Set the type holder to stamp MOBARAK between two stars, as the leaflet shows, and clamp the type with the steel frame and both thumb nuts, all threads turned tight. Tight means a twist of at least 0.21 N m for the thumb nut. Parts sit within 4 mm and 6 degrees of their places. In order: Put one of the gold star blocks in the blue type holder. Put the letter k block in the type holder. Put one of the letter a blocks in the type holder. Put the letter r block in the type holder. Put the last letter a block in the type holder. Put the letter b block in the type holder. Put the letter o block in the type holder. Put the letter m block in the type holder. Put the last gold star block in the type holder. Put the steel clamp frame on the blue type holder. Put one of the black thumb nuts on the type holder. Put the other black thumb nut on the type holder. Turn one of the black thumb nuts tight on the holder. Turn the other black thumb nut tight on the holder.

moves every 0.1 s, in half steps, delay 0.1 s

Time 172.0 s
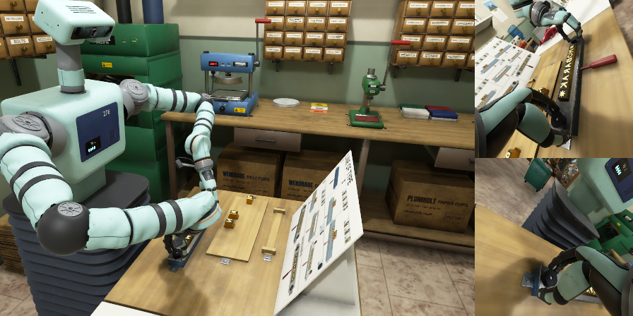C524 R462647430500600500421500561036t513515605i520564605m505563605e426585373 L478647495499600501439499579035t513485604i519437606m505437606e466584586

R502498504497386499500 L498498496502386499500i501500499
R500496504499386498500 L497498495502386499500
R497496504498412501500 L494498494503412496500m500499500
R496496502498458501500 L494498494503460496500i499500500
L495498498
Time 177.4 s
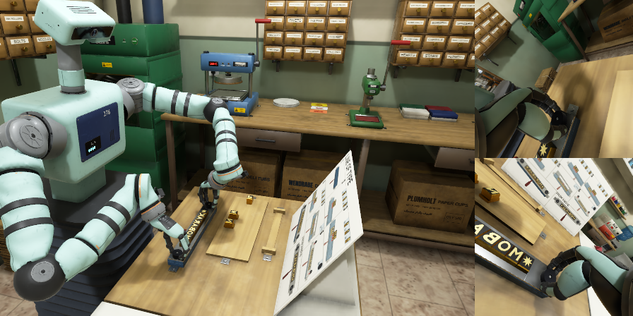C524 R461647431500600500589500455024t515524605i521560606m506560605e404618378 L479647493499600500576501435024t513476604i521440605m506440606e482578541

R498498496500388500500t498491500i500506500m500505500 L499498503501388497500t500507500i500495500m500496499
R498498496500384500500i499506500 L499498503499384498500i500497500m500496499
R497498499500386500500i499505500m500502500 L498498505500386500500
R499500498501388502500t499498500 L499498507498390501500t500503500i500501500m500499500e476498590
R501498497501392502500 L499498507497392499500
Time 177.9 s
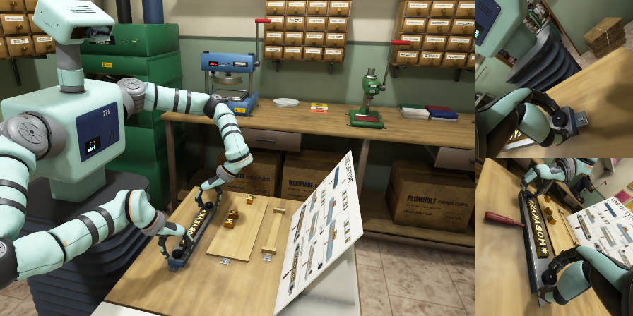C524 R461647431500600499587501550038t513516604i520566605m506565605e399592359 L479647493500600501596499527035t513483604i521435605m506436605e479579560

R504498495502396499500 L498498505499394498500m500501501
R505498497502396499500i500499500 L497498504499394498500i499500500m500501500
R504498498501396502500i500498500m500499500 L496500505499394498500i499500500
R501498502501406502500m500498500 L495500503497406499500
R501498502501424502500i500498500 L494498501496426500500
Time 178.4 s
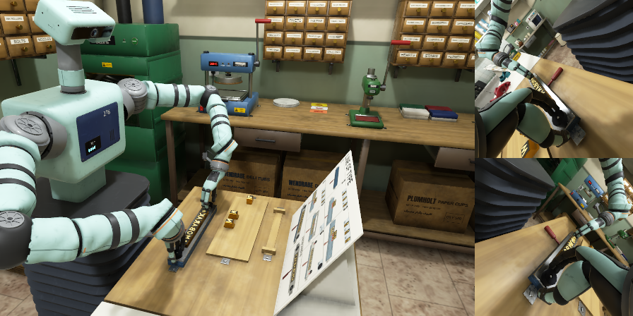C524 R462647430501600499506501600038t513515604i520567605m506565605e410582361 L479647495501600502528497596036t512485604i520437605m506436605e472573580

R501498502498436501500 L493498499496440502500
R501498502498442501500i501498500 L493498499498444501500
R501498502500432500500 L495500498501432497500i500499500
R499498503499410498500 L495500498501410497500
R500498504497396499500 L495498498499394498500
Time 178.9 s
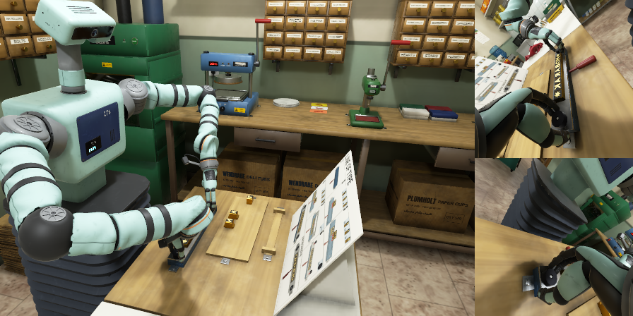C524 R462647430500600500443500582036t513515604i520565605m506563605e422585369 L478647495499600502465498594035t513485604i520437605m506436605e468577585

R502498504498390501500 L497498499499388498500i500498500
R502498504498386501500i499499500 L498498496501386497500
R500498504497386499500m500501500 L497498495503384496500
R499498503497408499500 L494498494503408496500e504568416
R498498501497452499500 L494496494503456496500i500501500
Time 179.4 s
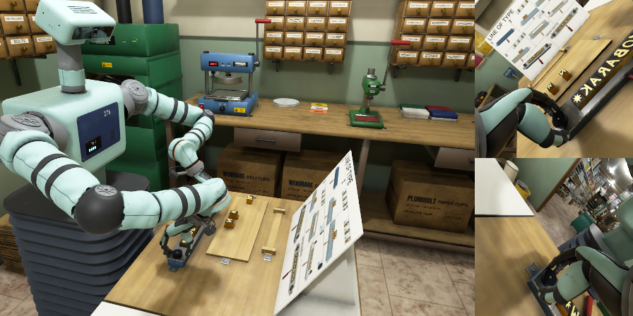C524 R463647431500600501400500493037t513515605i520566605m506563605e438583385 L478647494499600500401499516036t513485604i520436605m506437605e468600572

hold
L497498499502498499500
hold
hold
Rt500505500i500495500m500495500 Lt500496500i500504500m500504500
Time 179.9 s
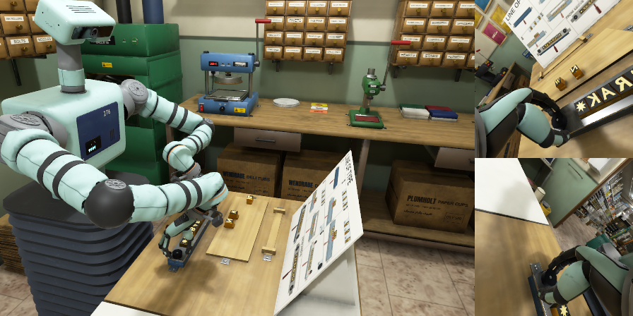C524 R463647431500600500404500473036t513515605i520564605m506564605e440582388 L478647494500600500400500496036t513485604i520437605m506436605e468604566

hold
Rt500505500i500495500 Lt500496500i500504500m500504500
Rt500504500i500495500m500495500 Lt500496500i500504500m500504500
Rt500504500i501500500m500501500 Li500504500m500504500
Rt500505500i500501500m500501500 Lt500497500i500499500m500499500
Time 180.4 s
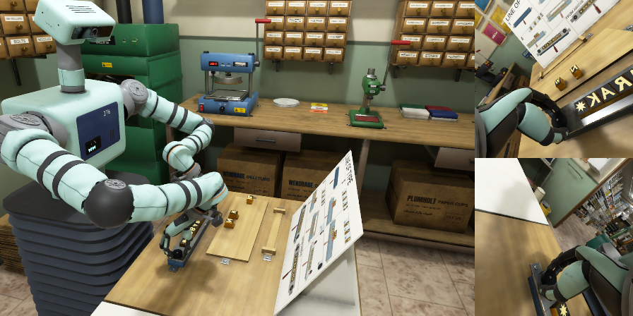C524 R463647431500600500404500473026t513521605i520559606m506559605e440582388 L478647494500600500400500496026t513480604i520442605m506441605e468604566

Rt500505500 Lt500497500m500499500
Rt500505500 Lt500497500
R497498499t500505500 Lt500496500
Rt500504499i500497500m500498500 Li500502500m500502500
Rt501516495i499491498m499492498 Lt501489497i499506499m499506498
Rt503526489i499486496m499487495 Lt501488496i499507499m499507498
R497498499500520500500t503530486i498485495m499486494 L498498501500518500500t502485495i499507498m500507497
R496498497502562499500t502524490i499488497m500488496 L497498504500554500500t502483494i499508498m500508497
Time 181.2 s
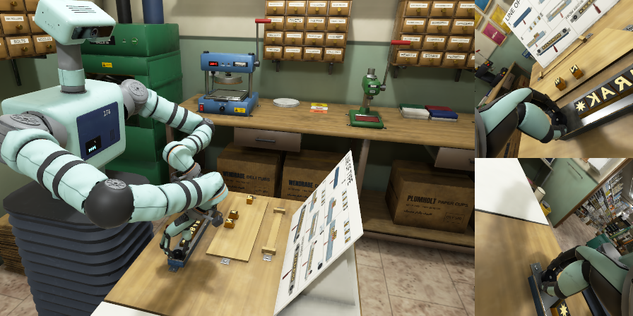C524 R463647431500600500404500473019t513526605i520558605m505559605e440582388 L478647494500600500400500496021t513476604i520442605m505442605e468604566

R496498497502594499500t502522491m500489496 L498498505500580500500t502480493i499510498m500509497
R496498497501604502500t503525489i498488497m500487496 L497498504500590500500t501478491i499511497m500510497e495430571
R496498497501606502500t504528487i498487496m500486495 L499498503498590501500t501475489i499513496m500511496
R496498497502606499500t504530486i497486496 L499498503498592501500t501474489i499514496m500512495
R495498498502606499500t504529486i498486495m499485494 L499498503500592500500
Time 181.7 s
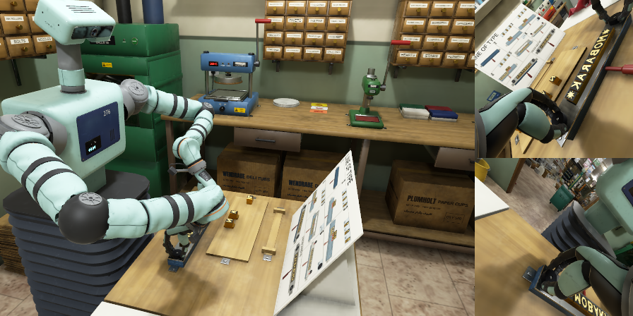C524 R462647430500600499414500551018t513527604i520557605m505559605e430584377 L478647494500600501421500561019t513475604i520442605m505443605e467590582

R495498498502606499500 L499498503501592502500
R496498500502602499500 L499498503499588503500
R496496500502596499500 L499498503499582503500
R496496500502594499500 L504498503501580502500
R497498499500600500500 L505498502502582499500
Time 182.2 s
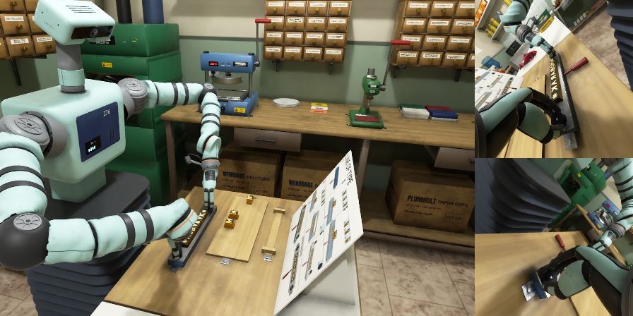C524 R462647430500600500494500600018t512527604i521557605m505559605e412584362 L478647495500600501493499600019t511474604i520443605m505442605e470571583

R498498501500600500500 L503498501500586500500
R496496502502586499500 L500498500498580501500
R499496503502570499500 L500498500500570500500
R500496500499564498500t508528487m499483494 L498498501502566499500e519514455
R500496500499566498500 L498498501502566499500t501476489i498516495
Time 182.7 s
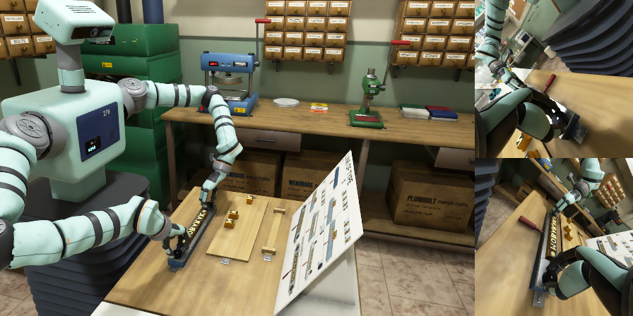C524 R461647431499600501569500572018t509528604i521556605m506560605e401584358 L479647494500600500561500579019t514473604i520441605m505443605e475574574

R500496500499566498500t511528487i496487496m499482493 L498498501502564499500
R500496500499566498500 L498498501502564499500
R502496499498566501500t514528487i495486496 L498498501502566499500t497476489
R502496499498566501500 L497498504502566499500e515498444
R502496499497566499500 L497498504502564499500
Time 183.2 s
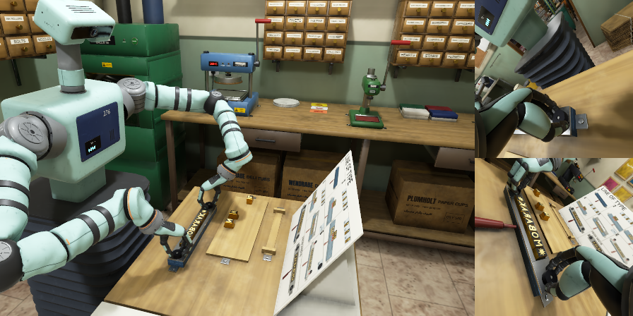C524 R461647431500600501598500520017t507529603i523556605m505560605e400597362 L480647493500600500596500529018t519473603i520440605m504445604e480576561

R501496497497560499500t515528486i495485495 L497498504502558499500t493477490
R499496503497536499500t515529486i496484494m499486494 L498496505502536499500
L498496508501514497500
R498496505498504501500t516529485i496483493m500488495 Lt489477489i498518494m502508496
hold
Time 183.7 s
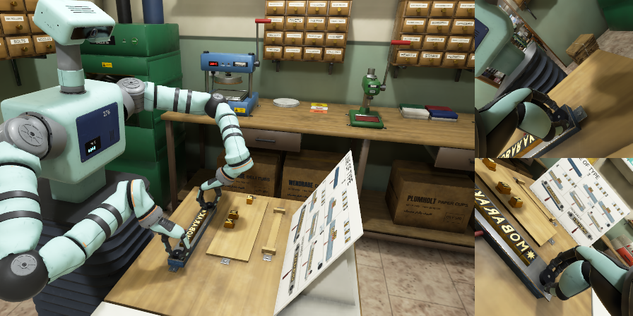C524 R461647430501600501598499480016t507528604i521557605m505556604e403607369 L480647493500600500600500490017t520473603i520440605m503446604e482576551

hold
R498496505498500501500t513521491i497487496m499492497 Lt491483494i499513497m501506498
Rt504506498i499496499m500497499 Lt497495498i500504499m500502499
Rt500499500i500501500m500501500 Lt500501500i500499500m500499500
Rt500499500i500501500m500502500 Lt500501500i500498500m500498500
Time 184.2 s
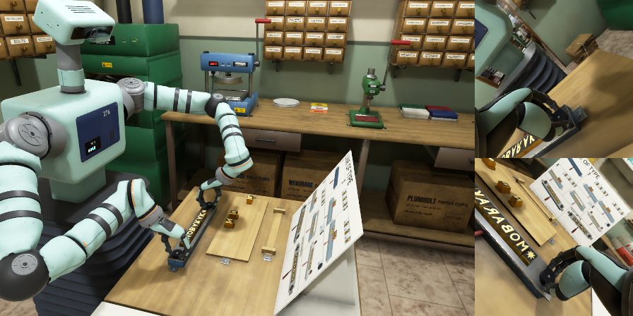C524 R461647430501600500598499479018t507527604i521558605m505556604e403607369 L480647493500600499600500490018t520474603i521440605m503446604e482576552

Rt501499500i500502500m500502500 Lt500502500i499498500m501497500
Rt501498500i500502500m500502500 Lt499502500i500498500m501497500
Rt502492500i500506500m500506500 Lt498508500i500495500m501495500
Rt505488500i499506500m500509500 Lt496508501i500497500m501494500
Ri499503500 Lt495507501i500499500m502494500
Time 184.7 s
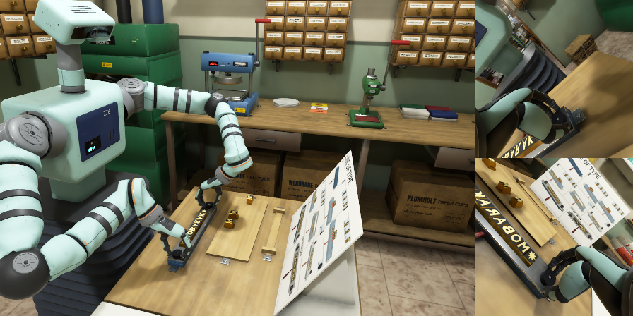C524 R461647431500600500598500479029t508521604i522563605m505562605e404607369 L480647494500600500599500490029t519479604i520435605m503440605e482576552

Rt503496501i499499500m500502501 Lt495504501i500502500m502497500
Rt502500501m500497501 Lt496502500m501500500
L498498501
hold
hold
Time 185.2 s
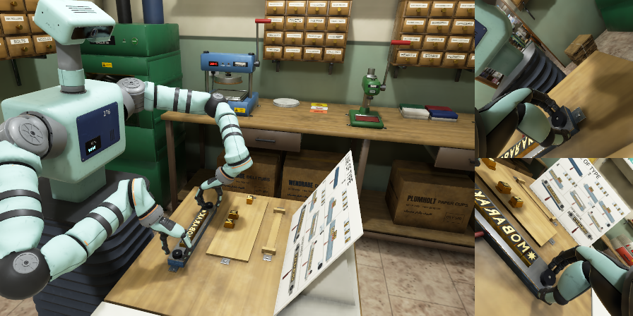C524 R461647431500600500598500479037t512515605i520564605m505564606e404607369 L480647494500600500599500490036t513485604i520436605m505437605e482576552

R498498501500494500500 L498498501500492500500
R498498501500462500500 L496498502500454500500
R497498499500426500500 L497498504500414500500e486500567
R497498499500410500500m501500500 L498498505500396500500
R497498499500408500500 L498498505497400499500
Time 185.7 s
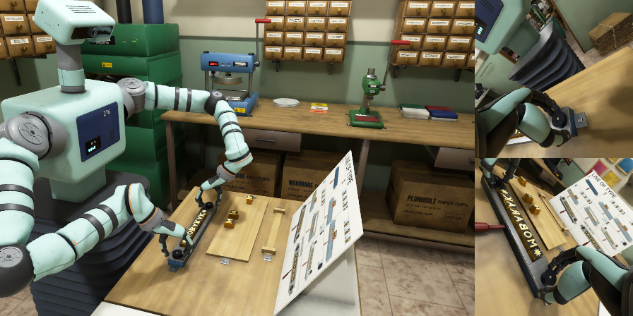C524 R461647431500600500599500516036t513515605i520564605m505563605e401600364 L479647494500600501595499533035t513485604i520437605m505437605e480576559

R497498499500406500500 L500498504497438499500
R501498497502412499500m500501500 L501496502498476501500
R504496495503448501500
R503496496503482501500
hold
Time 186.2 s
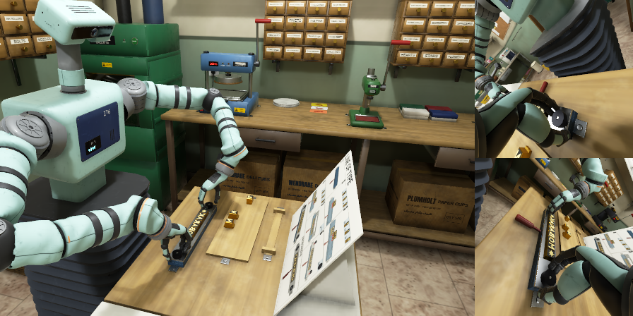C524 R461647430500600500567500574036t513515605i520564605m506564605e402583358 L480647494500600500575500566035t513485604i520437605m505437605e476575570

hold
L496498502
Le503494496
R498498501
hold
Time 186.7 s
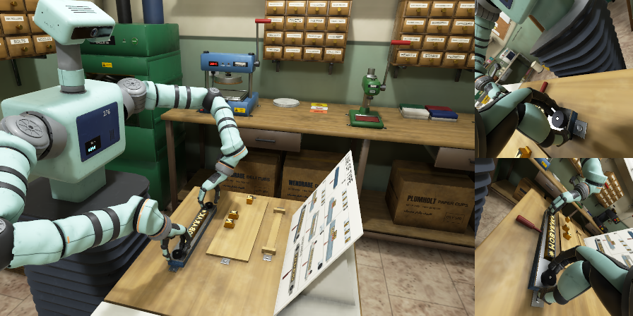C524 R461647430500600500567500574036t513515605i520564605m506564605e402583358 L480647494500600500575500566035t513485604i520437605m505437605e477575570

Rt500506500i500495500m500495500 Lt500495500i500505500m500504500
hold
Rt500506500i500495500m500495500 Li500505500m500504500
Rt500506500i500495500 Lt499496500i500501500m500504500
Rt500505500i499500500m500500499 Lm500504500
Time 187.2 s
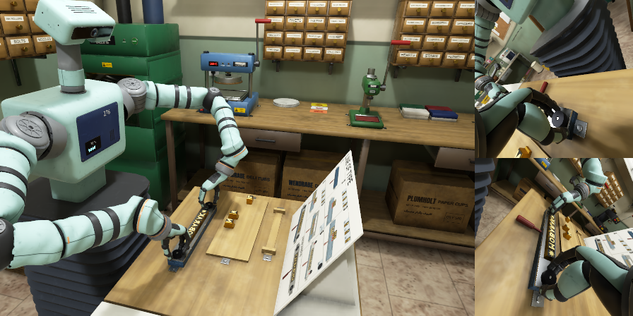C524 R461647430500600500567500574026t513521605i521559605m506560606e402583358 L480647494500600500575500566027t513480604i520440606m505441605e477574570

Rt500505500m500501500 Lt500497500m500499500
Rt500502499i499498499m500499499 Lt500496500m500499500
Rt501512496i499491498m500492498 Lt500496500
Rt502522491i499485496m499487496
Rt503529487i498482495m499484494 Lt500496499i499504499m500503499
Lt502485495i498510498m500509497
Lt503475490i498516496m500514495
R498498501500514500500 L498496501500514500500t503476490
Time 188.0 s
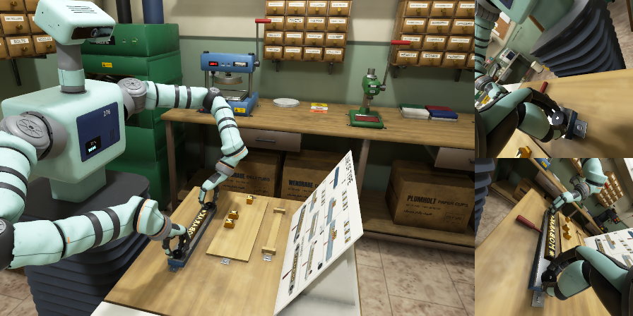C524 R461647430500600500567500574019t513526604i520558605m505558605e402583358 L480647494500600500575500566021t512474604i520441605m505441605e477574570

R497498504497540499500 L498496501500538500500t503482493i499511497m499509497
R497498504497558499500t501524489i498486495m500487495 L498496501502552499500t503480492i498513496m499510496
R498498501499564498500t502526489i498486496m500486495 L498496501502556499500t502477490i498515496m500511496
R500496500499564498500t504527487m499485494 L498496501500558500500t500475488i498517495m500512495
R500496500500564500500t507527488 L496496502500558500500
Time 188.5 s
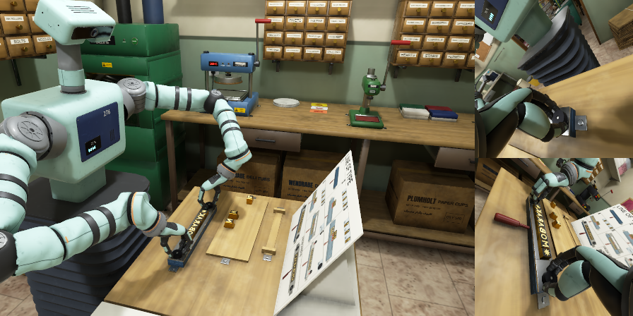C524 R461647431500600500589500545018t509527604i521555605m506559605e400591359 L480647494500600500593500537018t516473604i519440605m504444605e479576562

R501498497499566498500t509527488i497488496m498483493 L497496504502560499500t497476489m501510496
R501498497497566499500e522546531 L497496504502560499500t495476489i499519494e510492451
R499496498497550499500t513526488 L496496505502560499500
R499496498497524499500 L497496506502560499500t492477489m502507496
R496496502t515526488i496485495m500487495 L498496508502546499500
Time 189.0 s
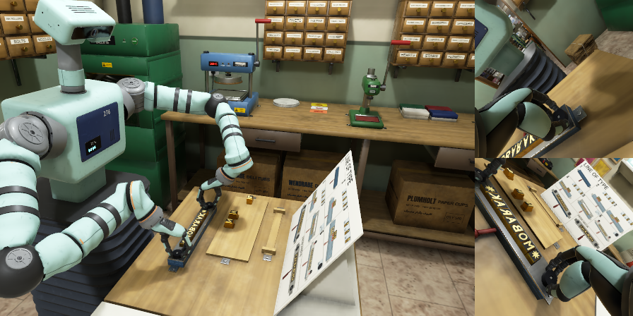C524 R461647431501600500600499491016t505528603i522556605m505557604e403603366 L480647493500600500599500484016t521472603i519439606m503448604e482576550

L499496510499524498500t488477489
hold
L500496512502504499500t492478490i499521494m502505497
Rt515526488i496483494
Lt503480492i498523493m502507497
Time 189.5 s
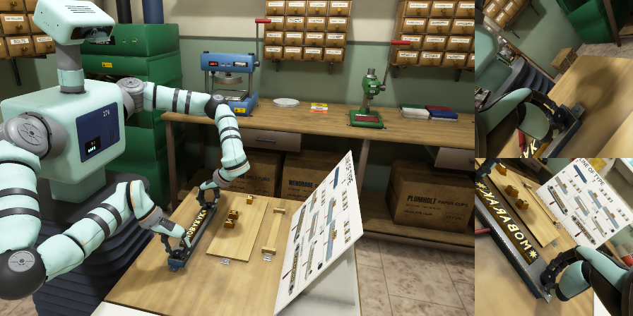C524 R461647431501600500599499488016t507528603i521557606m506557604e404604367 L479647492500600500594500465011t507468602i519439606m503449603e482576546

Rt508514496i498491498m499493498 Lt505495499i499511498m500502499
Rt499500500i500499500m500499500 Lt502510504i500497500m499499500
Rt499499500i501500500m500501500 Lt502512504i500497500m499497500
Rt500498500i500501500 Lt502512504i500496500m500497500
Rt501498500i500501500m500501500 Lt503511504i500497500m500497500
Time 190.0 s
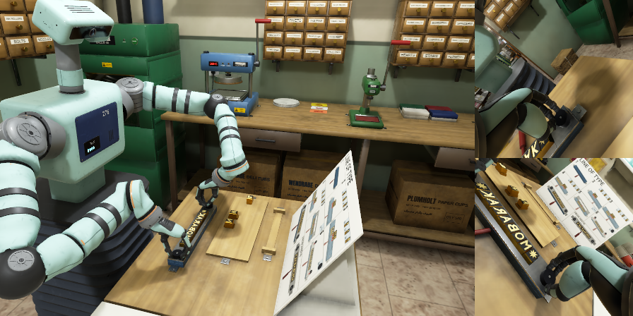C524 R461647431501600500599499488020t506527603i522559606m506559605e404604367 L479646492500600500593500464002t504459598i520440606m503449603e482575546

Rt501497500i499502500m500502500 Lt503512504i500496500m500497500
Rt503490500i499507499m500508499 Lt506523506i500494500m501492501
Rt504491501i499507499m500509499 Lt509528506i500497499m501489501
Rt505493501i499503500m500505500 Lt511528505i500500499m502489502
Ri499499500m500499501 Lt508512502i500503500m502495501
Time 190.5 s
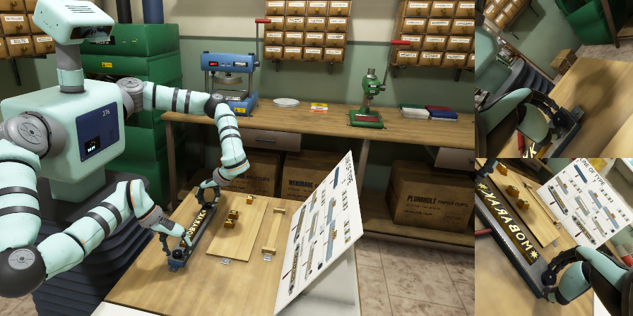C524 R461647431501600500599499488035t509518604i521565605m506566605e404604367 L480647493500600500593500464030t507479603i520433606m504439604e482575546

Rm500496500 Lt503500500m501500500
Rt501499500m500496500 Lt500494500
Lm500502500
hold
hold
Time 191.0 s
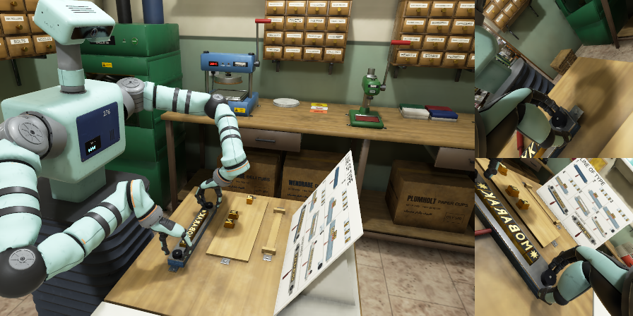C524 R461647431501600500599499488036t512515604i520564605m506564605e404604367 L480647493500600500593500464038t513486604i519436605m505436605e482575546

Rt501505500i500495500m500495500 Lt499496500i501505500m500505500
hold
Ri500495500m500495500 Lt500496500i500506500m500505500
Rt500504500i500495500m500495500 Lt500496500i500501500m501500500
Rt500504500i500499500m499500500 Lt500496500m500499500
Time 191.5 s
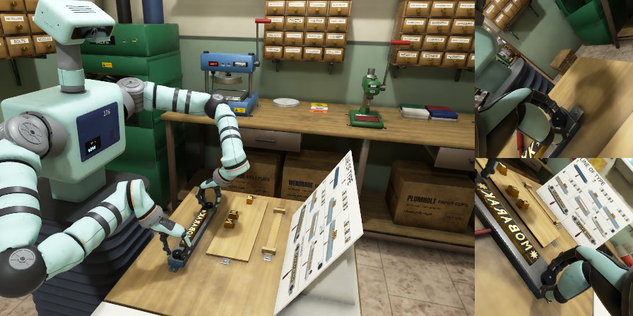C524 R461647431501600500599499488027t513520604i520560606m506560605e404604367 L479647493500600501593500464029t513482604i520440606m505440606e482575546

Rt500504500m500501500 Lt500496500
Rt500504500i500501500 Lt500496500
Rt500504500 Lt500496500
Rt500504500 Lt500496500
Rt500507498i499494499m500495499 Lt500496500
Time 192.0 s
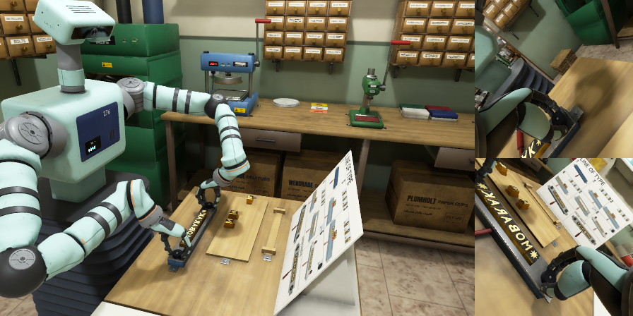C524 R461647431501600500599499488023t513524605i520560606m506561606e404604367 L480647493500600501593500464024t513476604i520439606m505439606e482575546

Rt501515495i499489498m499490497 Lt500496500
Rt502521491i498486496m499487495 Lt500495498i499506499m500504499
Lt502483494i498512497m500510497
Rt502523491i498487496m500488496 Lt503473488i498517495m500515495
R498496501500514500500t502523491m500488496 L498496501500514500500t504472486i498518494m499515494
R498496501500540500500t502524490i499486496 L498496501500538500500t504471486
R499498503500554500500t503527488i498485495m499486494 L497496499500554500500
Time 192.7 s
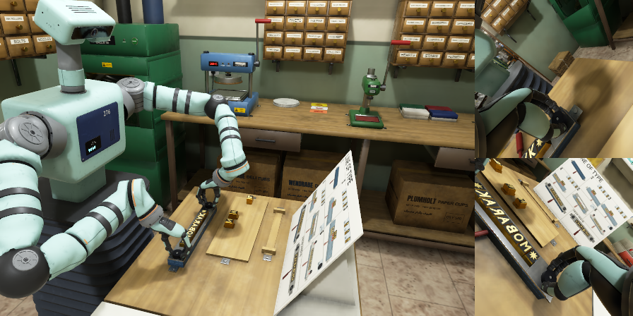C524 R461647431500600500598500479019t512526604i520557605m505558605e404605368 L480647493500600500590500456019t513472604i520441605m504442605e482576545

R498498501500556500500t505529486i497484494m499484493 L496496500500558500500
R498496501499544498500i497486495m499483493 L496496502500544500500t500473487
Rt509529486
R497496499498506501500t511529486 L499496503501506497500
Lt495473487i497518495m503511495
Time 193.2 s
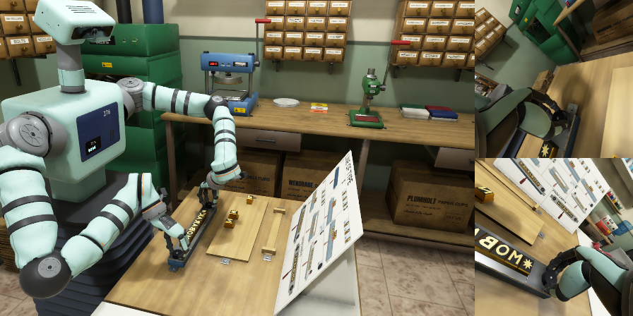C524 R461647432501600500585499447017t507527603i522555605m505559605e407617379 L479647493500600500569500428017t519472604i520441605m502444605e482575539

hold
Rt512529486i496485495 L500496504t494473487
Rt507515495i498493498m500491497 Lt496486495i499510498m501506498
Rt499500500i499500500m500499500 Lt500499500i500501500m499500500
Rt500499500i500501500m500501500 Lt500501500i500499500m500499500
Rt500499500i499502500m500502500 Lt500501500i500499500m500498500
Rt501499500i500502500m500502500 Lt500502500i500498500m500498500
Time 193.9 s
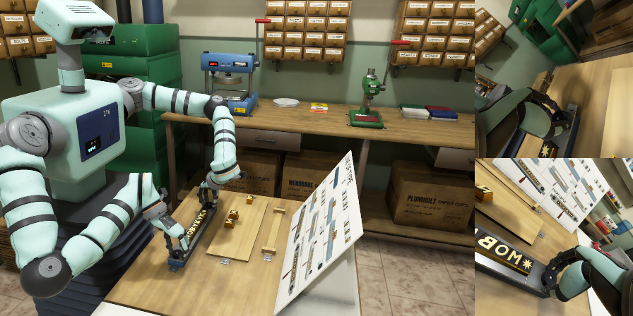C524 R461647432501600500584499446021t506525604i523557605m505560606e407617379 L479647493501600500569500427020t519473604i520440606m502442605e482575539

Rt500498500i500502500m500503500 Lt500502500i500497500m500498500
Rt503490500i499507500m500506500 Lt497510500i500494500m501493500
Rt504490501i498507500m500504500 Lt496510500i500497500m502494500
Rt504493501i498504500m500501500 Lt495508500i500500499m503497500
Rt503497500i499500500m500498500 Lm502501500
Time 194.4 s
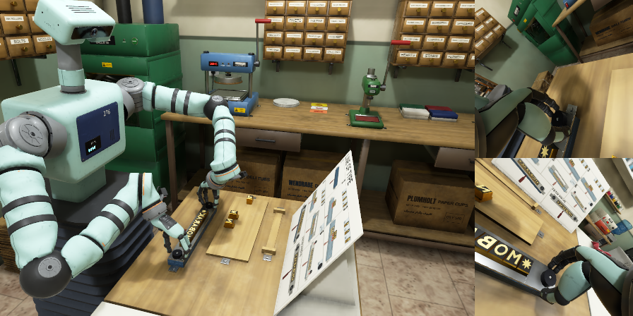C524 R461647431500600500584500446037t510516604i521565605m506566606e407617379 L479647493501600500569500427035t516483604i520435606m503435605e482575539

Li500501500
Lt498500500m501501500
Rt501500500 Lt499500500
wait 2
R498482501t500494500i499505500m500506500e508492498 L498482501t500506500i500495500m500494500
R498466501t500489500i499511500m500511500e512490498 L498466501t500511500i500489500m500489500
R498450496502498499500t500489500m500511500 L499450503500494500500t500511500i500489500m500489500
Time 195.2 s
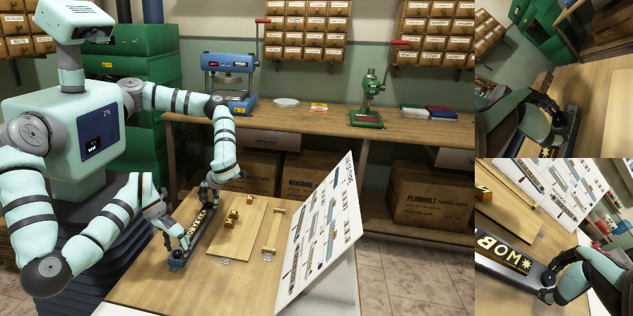C524 R461646431500600500584500446039t512514604i520565605m506565605e407616379 L479645493501600500569500427038t513486604i520435606m505435605e482574539

R495442487507496496500 L499442507502482499500
R490448457519490489500 L503452514507460496500
R487460430533480485500e384450408 L507468521511438494500
R487468409542472482500e327454417 L508480523514424492500
R487474396548468479500e305460447 L507488526515416494500
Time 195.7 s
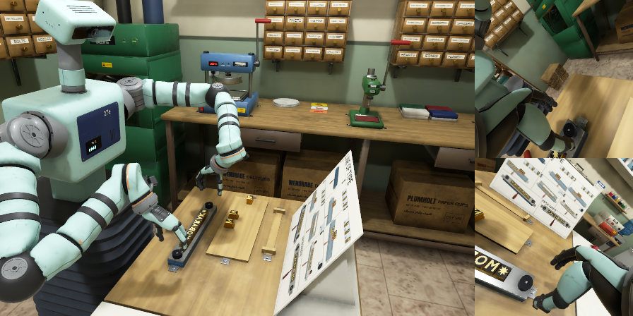C524 R460633423506599515588502453060t512503604i520575605m506576605e396608367 L481634496503600505587500450059t513497604i520425606m505425605e483564545

R487476396548468479500e331446469 L510490531517410498500e494482547
R490478405544472481500e383438482 L515490535519404501500
R496480425535480485500e433452491 L519490535518402504500
R498486446525488491500e467478498 L518492538518402508500
R500492470514494497500e488494500 L518490538516402512500e476504577
